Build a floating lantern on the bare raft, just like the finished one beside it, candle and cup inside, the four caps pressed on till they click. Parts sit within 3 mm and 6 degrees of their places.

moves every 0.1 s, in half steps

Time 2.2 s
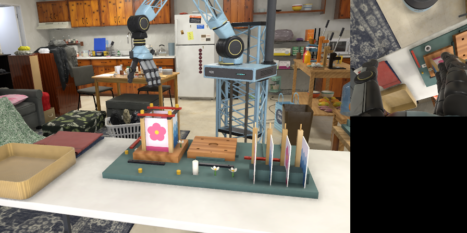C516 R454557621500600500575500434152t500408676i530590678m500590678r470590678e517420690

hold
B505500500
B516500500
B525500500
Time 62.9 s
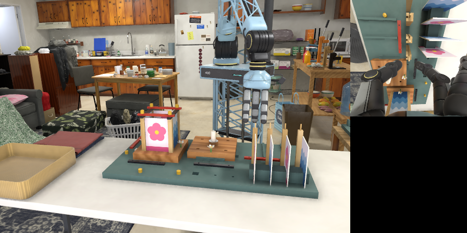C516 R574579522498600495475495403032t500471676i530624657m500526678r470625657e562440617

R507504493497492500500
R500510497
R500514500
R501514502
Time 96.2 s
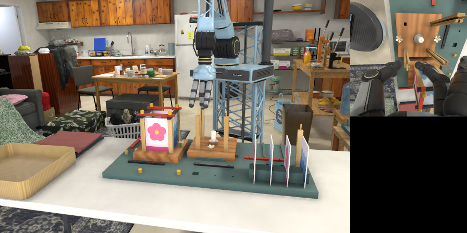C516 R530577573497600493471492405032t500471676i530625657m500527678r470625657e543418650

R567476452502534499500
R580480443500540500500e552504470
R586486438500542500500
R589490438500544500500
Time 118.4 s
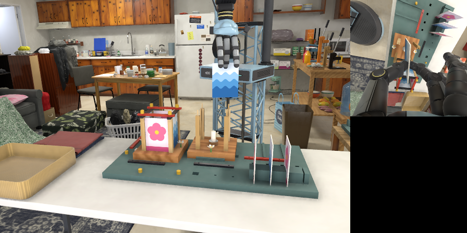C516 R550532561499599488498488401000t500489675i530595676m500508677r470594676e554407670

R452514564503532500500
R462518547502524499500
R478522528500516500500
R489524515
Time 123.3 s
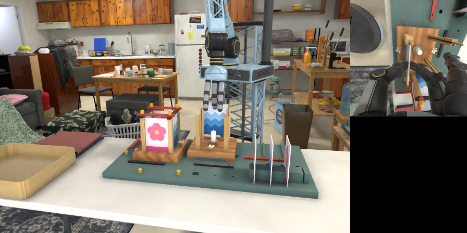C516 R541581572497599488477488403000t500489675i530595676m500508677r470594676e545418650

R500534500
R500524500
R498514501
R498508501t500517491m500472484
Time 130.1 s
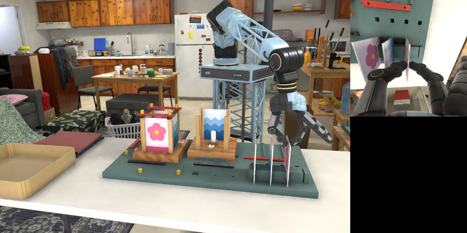C516 R594592487510599497597490477000t500486674i530623658m500508676r470621660e552486592

Rt500502500i500501499m500498500r500503497
Rt500510496i500500499m500485493r500501499
Rt500519490i500500499m500472483r500496503
Rt500522488i500496503m500468480r500492506
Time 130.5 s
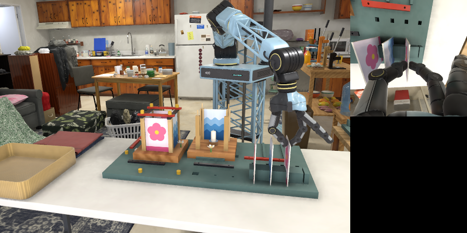C516 R594592487510599497597490477000t500487675i530617663m500507676r470621660e552486592

R498494501t500523488i500495504m500468480r500492506
R500488500t500522489i500497502r500492506
R501478502i500498501r500492505
R501470502i500498501r500492505
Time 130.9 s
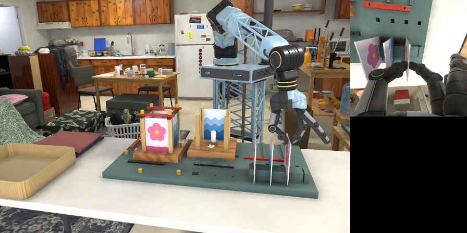C516 R594590487510599497597490477000t500488674i530609669m500507675r470610669e552484593

R498462501i500496502r500492505
R498460501i500494503r500492504
R500466500
R500474500i500494503r500496502
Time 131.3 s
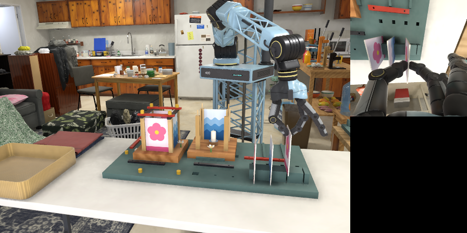C516 R594582487510599497597490477000t500488674i530603672m500507675r470600674e552480594

R500484500i500494503r500495502
R500488500
Ri500495502
hold
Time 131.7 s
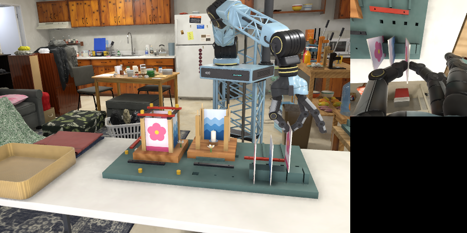C516 R594579487510599497597490477000t500488674i530597675m500507675r470595676e552479595

hold
R498480501
R498456501
R496434505
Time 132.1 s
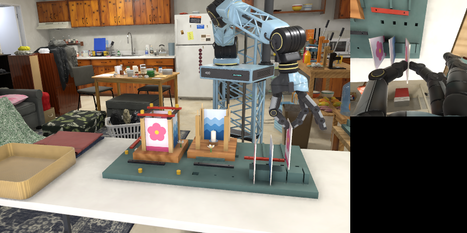C516 R594575487510599497597490477000t500488674i530595676m500507675r470595676e552477596

R490422510e488464518
R476416525
R459414539
R445416557
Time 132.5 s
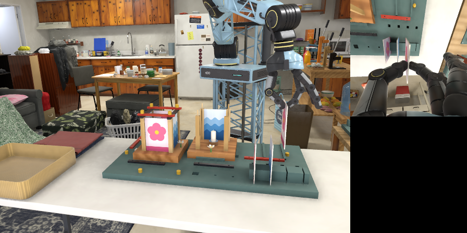C516 R589557492510599496597490477000t500488674i530595676m500507675r470595676e547465602

R435422567
R428432571
R428442574
R425452574e447442570
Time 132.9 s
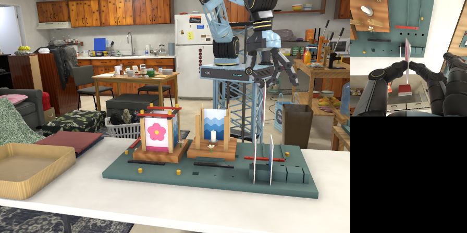C516 R577544505510599496597490477000t500488674i530595676m500507675r470595676e536448618

R425460574e450448571
R425468574503500500500e457450570
R428472574e463454571
R428478574
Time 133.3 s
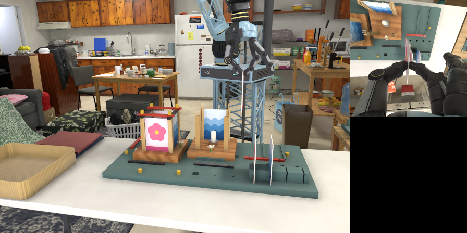C516 R559535524509600496597490477000t500488674i530595676m500507675r470595676e526436635

R426484575
R426490575
R428494574
R427498573
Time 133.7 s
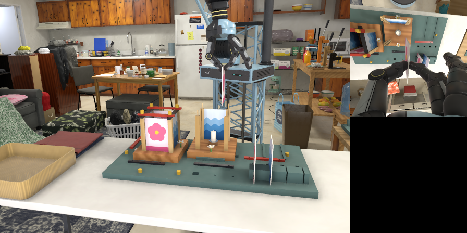C516 R545532538509600496597490477000t500488674i530595676m500507675r470595676e521427652

R427500573
R431504569
R440508563e483486552
R453514548e482492537
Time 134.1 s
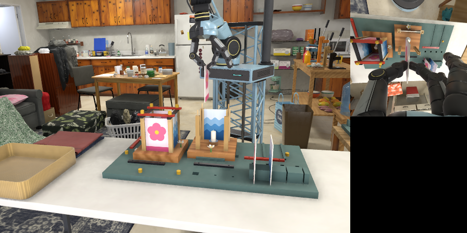C516 R529533556509600496597490477000t500488674i530595676m500507675r470595676e518422665

R466518535e489496523
R480522520e491502509
R491524509501500502500
R497522502
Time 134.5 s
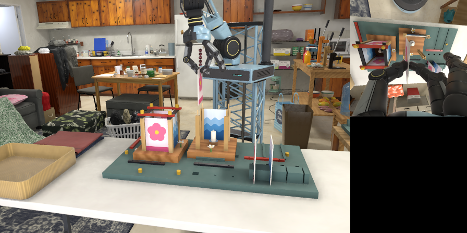C516 R524538561509600497597490477000t500488674i530595676m500507675r470595676e516422668

R498516501
R500508503
R501502502
hold
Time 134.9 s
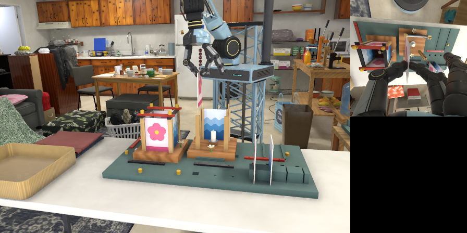C516 R523540561509600497597491477000t500488674i530595676m500507675r470595676e515422668

hold
R499508498
R500516500
R500526500
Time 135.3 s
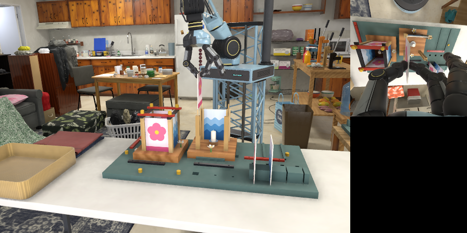C516 R523542561509600497597491477000t500488674i530595676m500507675r470595676e515423667

R500530500
R498524501
R498514501
hold
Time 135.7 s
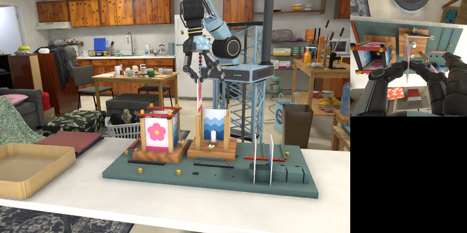C516 R523547561509600497597491477000t500488674i530595676m500507675r470595676e513425665

hold
R500500500
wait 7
R500506500
R500512500
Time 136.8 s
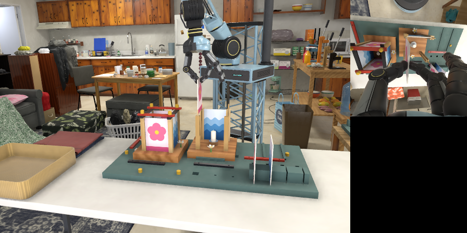C516 R523548561509600497597491477000t500488674i530595676m500507675r470595676e513425665

R500512500
R501506502
R501502502
hold
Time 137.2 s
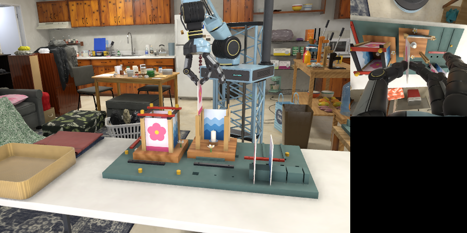C516 R524549561509600497597491477000t500488674i530595676m500507675r470595676e513425664

hold
R500508500
R500516500
R500528500
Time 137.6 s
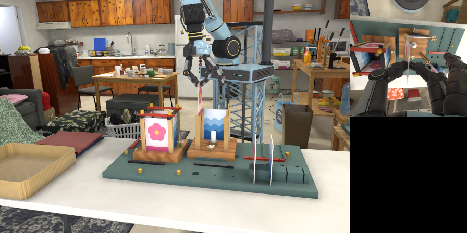C516 R524552561509600497597491477000t500488674i530595676m500507675r470595676e512426664

R498538501
R498550501
R500558500
R501564502
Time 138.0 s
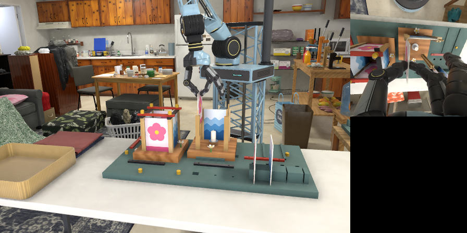C516 R523564561509600497597491477000t500488674i530595676m500507675r470595676e509430659

R500564500
R500562500
R500560500
R501554502
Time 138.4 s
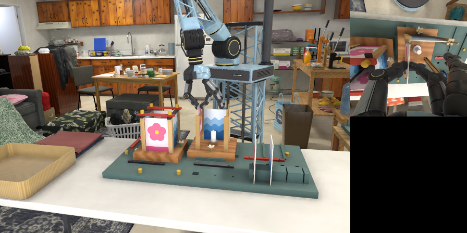C516 R523578561509600498597491477000t500488674i530595676m500507675r470595676e506436653

R501546502
R500534503
R500524500
R500516500
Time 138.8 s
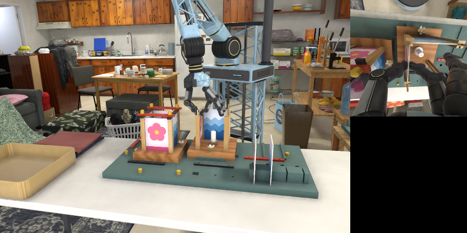C516 R523585561509600497597491477000t500488674i530595676m500507675r470595676e505440649

R500510500t500516492i500499500m500475486
Rt500506498i500499500m500491496
Rt500499500i500501500m500500501
Ri500501500m500501500
Rt500499499
Rm500500499
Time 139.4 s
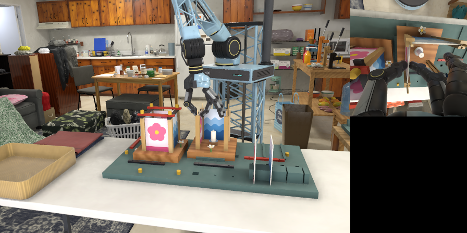C516 R523585561509600497597491477000t500486675i530596676m500509677r470595676e505440649

Rt500498499m500502499
Rt500496500m500504500
Rt500496500m500504500
Rt500497501i500508496m500504501r500508496
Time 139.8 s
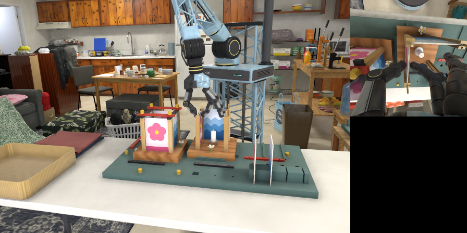C516 R523585561509600497597491477008t500482674i530596676m500513676r470595676e505440649

Rt500498501i500517491m500504501r500517491
Rt500498502i500520488m500504502r500517491
Rt500498501i500516489m500504501r500516490
Ri500513490m500503501r500514489
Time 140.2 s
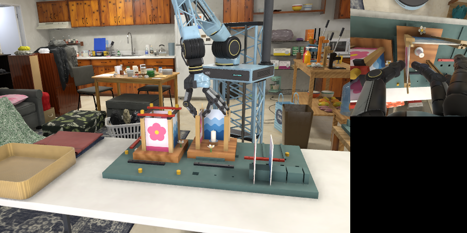C516 R523585561509600497597491477015t500480675i530616664m500517678r470615665e505440649

Ri500509493r500511491
R500498500t500498500i500506495m500503500
R500490500t500497500m500503500r500504497e494498509
R500478500
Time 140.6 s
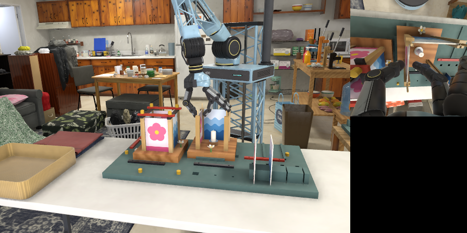C516 R523584561509600497597491477019t500478675i530624658m500520678r470624658e504440649

R503470498i500501499
R509464491
R520464476
R530466463
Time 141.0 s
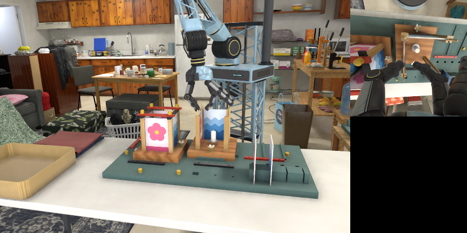C516 R526576557509600497597491477021t500477676i530624657m500521678r470625657e506437651

R545472446
R553474437
R557478432
R559482431499500498500
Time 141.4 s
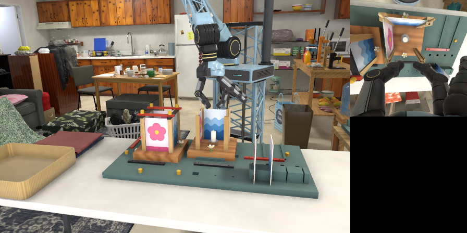C516 R538571543509600497597491477021t500477676i530624657m500521678r470625657e512439642

R560488430
R559492428
R560496430
R559500431
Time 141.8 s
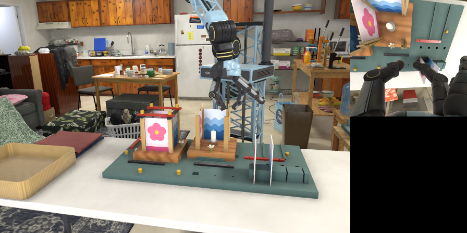C516 R551569527510599498597490477021t500477676i530624657m500521678r470625657e519446630

R557502429
R557506429e533542444
R560510430e535546443
R559512431e541548444
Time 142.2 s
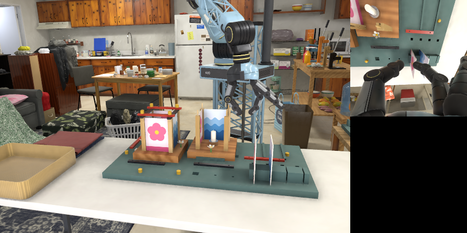C516 R563571512510599498597490477021t500477676i530624657m500521678r470625657e526455617

R559514431
R559516431
R555520436
R550522442
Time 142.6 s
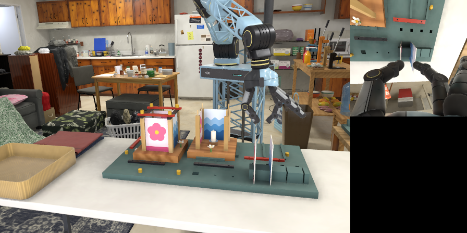C516 R576575497510599498597490477021t500477676i530624657m500521678r470625657e537467605

R538524453
R528526467
R516528481
R507526493
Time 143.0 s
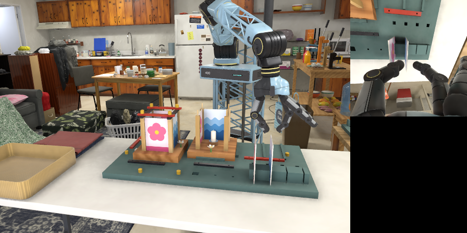C516 R581581490510599497597490477021t500477676i530624657m500521678r470625657e544476598

R500520497
R498514501
R498508501
hold
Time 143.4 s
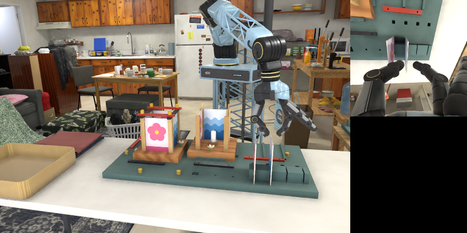C516 R581583490510599497597490477021t500477676i530624657m500521678r470625657e544477597

hold
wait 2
R500506500
R498514501
R500526503
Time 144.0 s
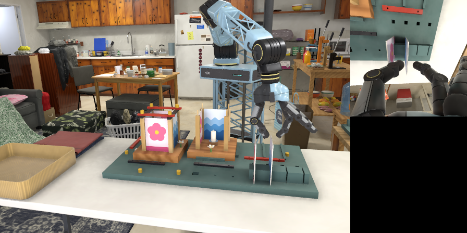C516 R581586490510599497597490477021t500477676i530624657m500521678r470625657e544478597

R500532503t500501500m500499500
R500530500
R500524500t500505498i500498502m500492497r500499501
R500514500t500501500i500501500m500499500r500500499
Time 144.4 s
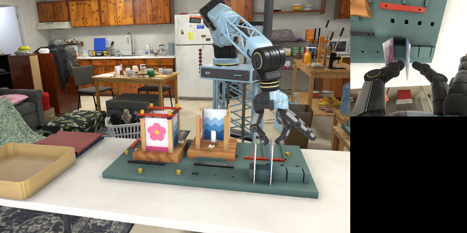C516 R581591490510599497597490477018t500478675i530624657m500519677r470625657e544481596

R500506500
Rt500506498i500497502m500491497r500499501
Rt500499501i500499500m500501501r500503497
Rt500502501m500498501
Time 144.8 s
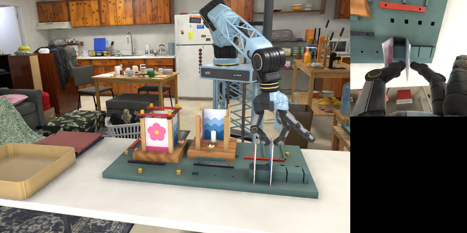C516 R581592490510599497597490477011t500480675i530619662m500515676r470621660e544482596

Rt500502501m500500502
Rm500497501
Rt500504500m500496500
Rt500504500m500495500
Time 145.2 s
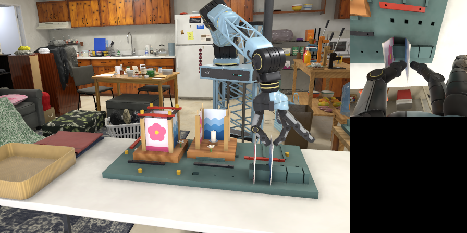C516 R581592490510599497597490477008t500483675i530619662m500513678r470621661e544482596

Rt500504500m500495500
Rt500504500m500495500
Rt500504500m500496500
Rt500504498m500492496r500503497
Rt500513493i500502498m500478488r500500499
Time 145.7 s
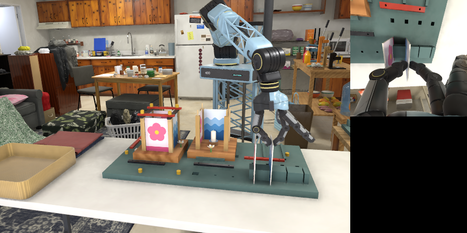C516 R581592490510599497597490477000t500487676i530619662m500508678r470620661e544482596

Rt500522488i500498501m500466478r500497503
Rt500524487i500495504m500464477r500494504
R498494501t500523488i500495504r500494504
R498488501i500496502r500493505
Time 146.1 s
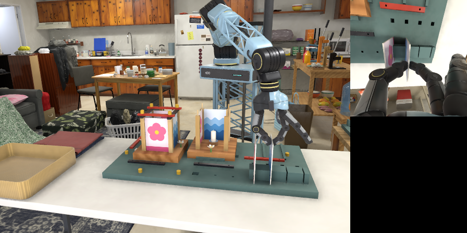C516 R581592490510599497597490477000t500488674i530611668m500507677r470612667e544481596

R500478500i500497502r500492505
R500470500r500492505
R500462500502500499500i500494504r500493504e493488507
R501460502i500496503r500493504
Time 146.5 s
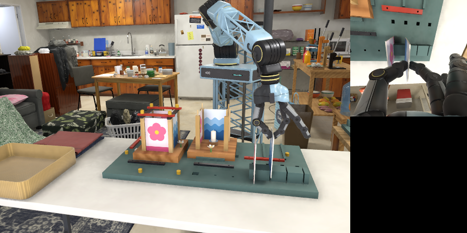C516 R581585490510599497597489477000t500488674i530607671m500507677r470604672e543479597

R498466501
R501474502
R500482500i500502498r500497501
R500490500
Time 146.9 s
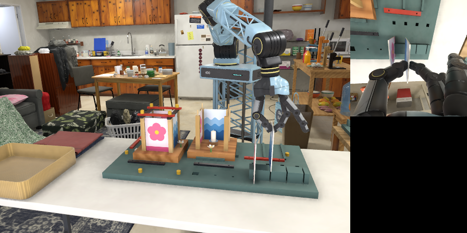C516 R581580490510599497597489477000t500488674i530605672m500507677r470598675e543476598

hold
Ri500496502m500465478r500497501
Ri500493504r500497501
hold
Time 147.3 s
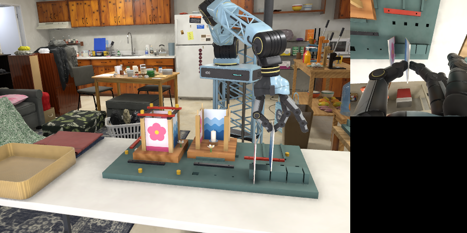C516 R581579490510599498597489477000t500488674i530602673m500507677r470595676e543476598

R500496500i500495503
R500476500
R498454501
R495432506500504500500
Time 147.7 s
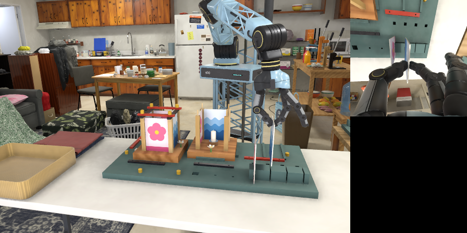C516 R581575490510599497597489477000t500488674i530599675m500507677r470595676e544474599

R489418513500510500500
R477412526500522500500
R462410542500536500500
R446414559500548500500
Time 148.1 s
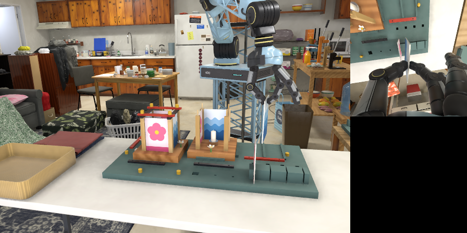C516 R575554497509599494590489457000t500488674i530599675m500507677r470595676e541459608

R439422569502558499500e471406580
R432434576502564499500e475410585
R429444579502568499500
R428454581502568499500
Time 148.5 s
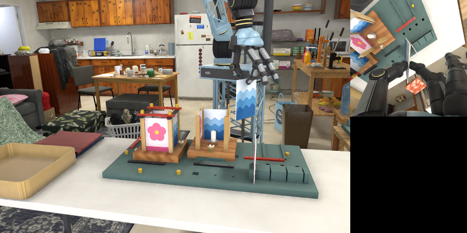C516 R560540514506599490558488420000t500488674i530599675m500507677r470595676e537438627

R430462580502568499500
R428472579503568500500
R428480579503566500500
R434488572500562500500
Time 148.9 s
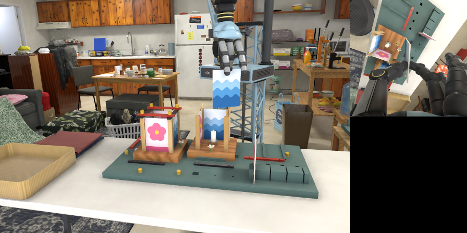C516 R545535531501599488511488401000t500488674i530599675m500507677r470595676e540423645

R439494566500558500500
R451502555503546500500
R465508540503534500500
R481516521501520502500
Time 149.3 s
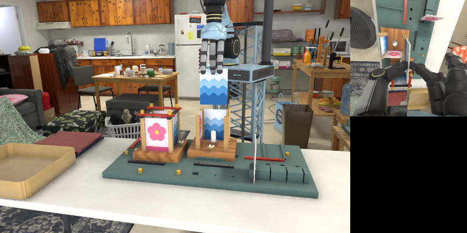C516 R535536542498599488479488403000t500488674i530599675m500507677r470595676e543417654

R493520510501508502500
R497520502
R498518501
R498510501
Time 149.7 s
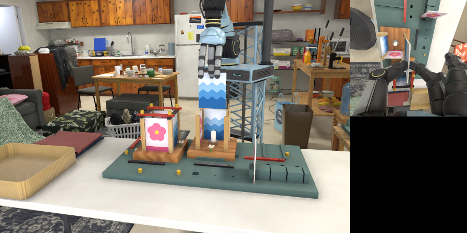C516 R534540543497599489477489403000t500488674i530599675m500507677r470595676e543417653

hold
R500500500
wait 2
R500506500
R500514500
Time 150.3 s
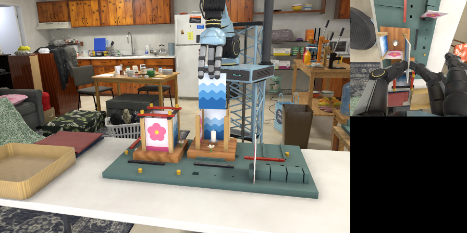C516 R534541543497599489478489403000t500488674i530599675m500507677r470595676e543417652

R500526500
R500532503498502501500
R498526501
R500514500
